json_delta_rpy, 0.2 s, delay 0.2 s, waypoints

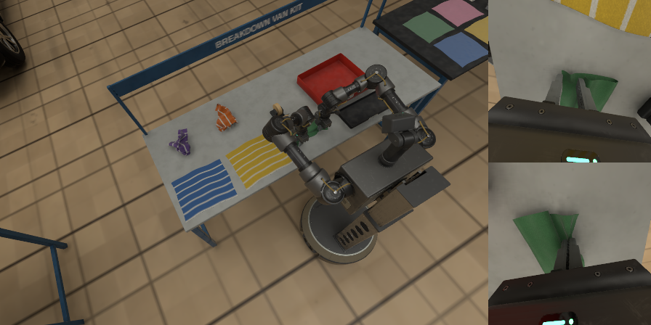R 496 -60 18, 0 0 -100, -100 3 0, 2. L 484 110 14, 0 0 -100, 100 3 0, 27. Base. Camera -134 696 1407, 43 -15 -89, -48 -87 -9

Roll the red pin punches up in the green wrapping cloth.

{"right": {"position": {"x": 0.0, "y": 0.0, "z": -0.9}, "rotation": {"roll": -0.1, "pitch": 0.0, "yaw": 0.0}, "grip": 0.04}, "left": {"position": {"x": 0.2, "y": -0.1, "z": -4.2}, "rotation": {"roll": 0.1, "pitch": 0.1, "yaw": -0.1}}, "base": {"forward": -0.7, "left": 0.0, "turn_left": 0.0}}
